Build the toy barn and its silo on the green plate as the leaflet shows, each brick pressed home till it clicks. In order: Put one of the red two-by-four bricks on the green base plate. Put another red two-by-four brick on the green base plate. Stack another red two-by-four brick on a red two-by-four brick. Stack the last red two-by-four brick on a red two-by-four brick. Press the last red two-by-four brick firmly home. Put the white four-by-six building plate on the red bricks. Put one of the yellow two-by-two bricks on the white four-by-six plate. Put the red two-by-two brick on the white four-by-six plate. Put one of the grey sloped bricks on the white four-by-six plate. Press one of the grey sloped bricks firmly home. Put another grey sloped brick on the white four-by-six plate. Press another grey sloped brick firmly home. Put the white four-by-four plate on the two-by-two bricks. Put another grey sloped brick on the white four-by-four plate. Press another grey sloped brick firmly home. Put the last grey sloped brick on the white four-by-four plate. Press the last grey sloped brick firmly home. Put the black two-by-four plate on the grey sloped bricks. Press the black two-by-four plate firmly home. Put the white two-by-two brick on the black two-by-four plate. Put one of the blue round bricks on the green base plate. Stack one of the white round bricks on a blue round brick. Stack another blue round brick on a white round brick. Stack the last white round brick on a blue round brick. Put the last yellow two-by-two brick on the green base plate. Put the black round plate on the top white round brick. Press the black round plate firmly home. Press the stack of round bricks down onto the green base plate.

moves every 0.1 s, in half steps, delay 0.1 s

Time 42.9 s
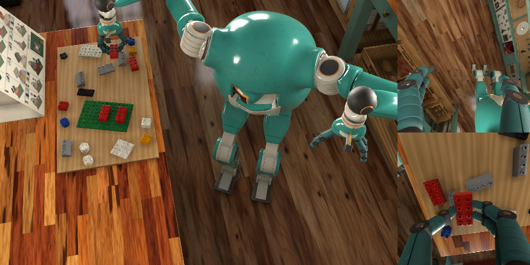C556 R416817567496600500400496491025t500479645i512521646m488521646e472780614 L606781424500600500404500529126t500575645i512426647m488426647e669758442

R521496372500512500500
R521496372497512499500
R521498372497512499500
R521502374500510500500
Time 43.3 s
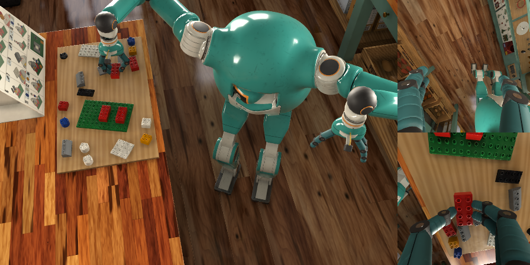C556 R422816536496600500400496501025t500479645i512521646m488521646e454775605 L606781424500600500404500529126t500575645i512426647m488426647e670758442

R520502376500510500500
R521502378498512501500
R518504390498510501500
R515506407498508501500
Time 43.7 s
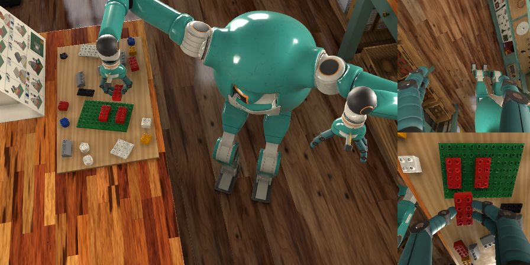C556 R426816512496600501400496508025t500479645i512521646m488521646e435768586 L606781424500600500404500529126t500575645i512426647m488426647e670758442

R510506432497506499500
R507506454497504499500
R503510476
R502514493
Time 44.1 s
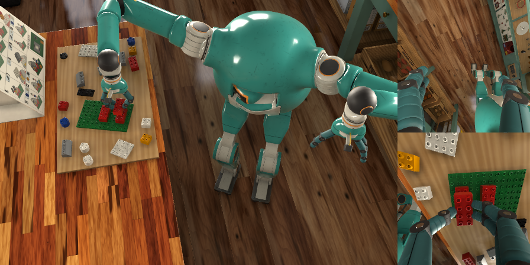C556 R429818496497600501401497512025t500479645i512521646m488521646e428764572 L606781424500600500404500529126t500575645i512426647m488426647e670758442

R500512500
hold
R500502500
hold
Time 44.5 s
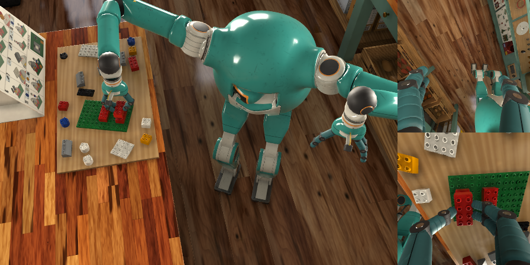C556 R429820496497600500401497512025t500479645i512521646m488521646e427764571 L606781424500600500404500529126t500575645i512426647m488426647e670758442

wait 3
R500508500
R501516502
R501518502
R500516500
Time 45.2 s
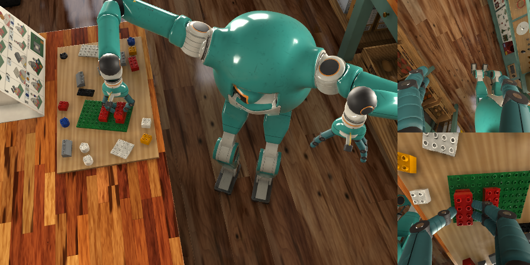C556 R429822496497600500401497512025t500479645i512521646m488521646e427764571 L606781424500600500404500529126t500575645i512426647m488426647e670758442

R500510500
R500506500
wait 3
R500510500
R500516500501500502500
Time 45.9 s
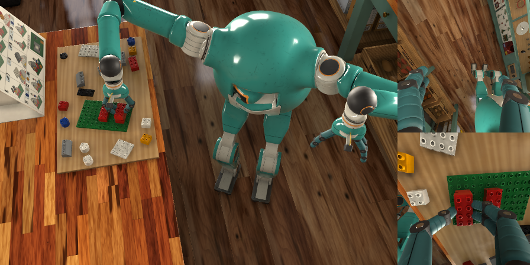C556 R429823496497600500401497512025t500479645i512521646m488521646e427764571 L606781424500600500404500529126t500575645i512426647m488426647e670758442

R500522500500500506500
R502524499500500508500
R498524501501500496500e498514501
R494520502499500484500
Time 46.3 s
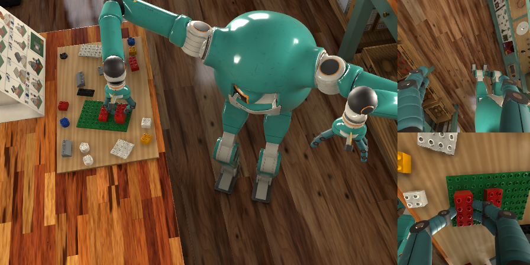C556 R429825496492600500401492512025t500480644i512522646m488522646e427764571 L606781424500600500404500529126t500575645i512426647m488426647e670758442

R496514501501500489500
R498510501501500502500
R500506500502500506500
R500504500
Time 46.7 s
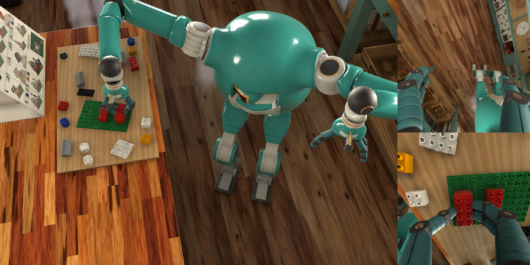C556 R429824496496600499401496512025t500479644i512521646m488521645e427766571 L606781424500600500404500529126t500575645i512426647m488426647e670758442

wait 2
Rt500514495i500489497m500489497
Rt500499500i500499500m500499500
Rt500499500i500501500m500501500
Rt500498500i500503500m500503500
Rt500497500i500503500m500503500
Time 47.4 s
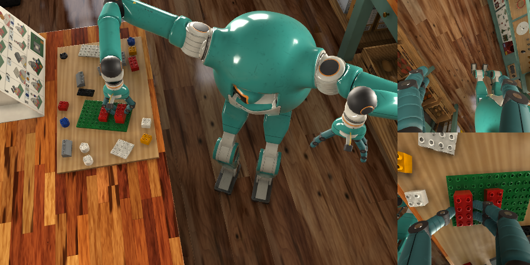C556 R429824496496600500401496512029t500477645i512523646m488523646e427766571 L606781424500600500404500529126t500575645i512426647m488426647e669758442

Rt500498500
hold
Rt500498500i500502500m500501500
Rm500501500
Rt500498500m500501500
Rt500498500
Rt500499501m500501501
Rt500499501
R500492500m500501500
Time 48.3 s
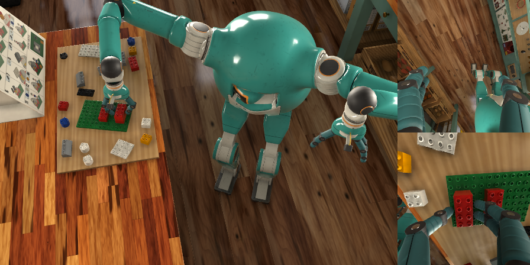C556 R429825496496600500401496512038t500472645i512527646m488527646e427766571 L606781424500600500404500529126t500575645i512426647m488426647e669758442

R500478500
R501468502500496500500
R500466506500490500500
R500472515500478500500t500497500i500503500m500503500
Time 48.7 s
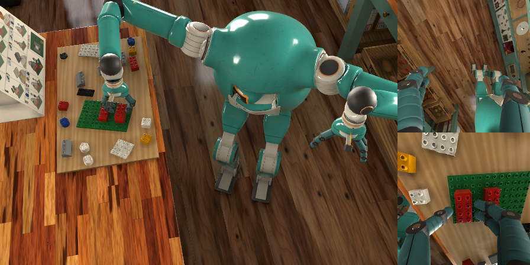C556 R429821496496600500401496511039t500471646i512527646m488527646e427766571 L606781424500600500404500529126t500575645i512426647m488426647e669758442

R502478527500458500500
R505484536500440500500t500498500m500502500
R505488544502428499500
R505492549502422499500
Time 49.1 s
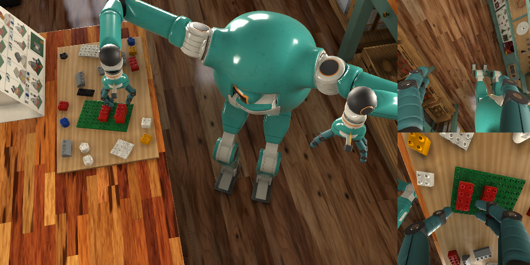C556 R429816501496600498402496483044t500469646i512529646m488530646e429769576 L606781424500600500404500529126t500575645i512426647m488426647e669758442

R505494551499420498500e529522545
R505498549499420498500e534506550
R505498549500420500500e536502548
R507498548501420502500e536504543
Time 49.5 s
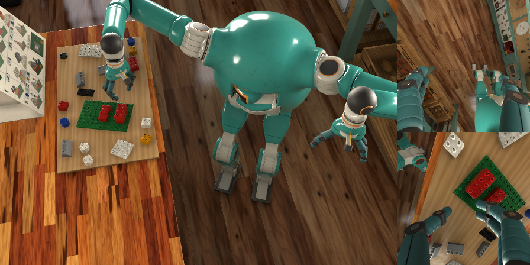C556 R430814512498600497427496431044t500469646i512530646m488530646e435774587 L606781424500600500404500529126t500575645i512426647m488426647e669758442

R505498549500420500500e538502542
R505500551502418499500e538508541
R505500551502418499500e539504538
R507502548500420500500e543500537
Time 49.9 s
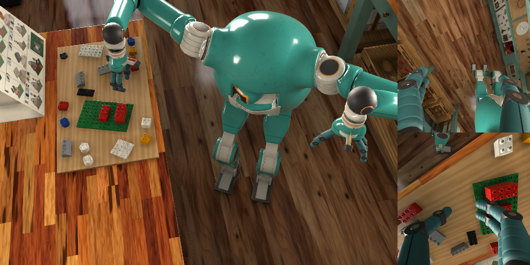C556 R431814522499600496478496402044t500469646i512530646m488530646e444775596 L606781424500600500404500529126t500575645i512426647m488426647e670758442

R505500549500420500500
R505500549500420500500e542506533
R504502547500420500500e544500532
R506504546500420500500e542502529
